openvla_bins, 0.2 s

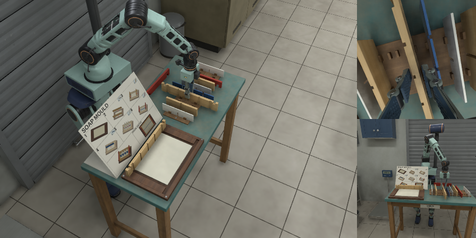R 57 -140 1881, 0 65 76, 48 -67 57, 26. Base. Camera 1395, -1 -65 -76

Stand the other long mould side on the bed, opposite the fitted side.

128 128 128 128 128 128 0 128 128 128
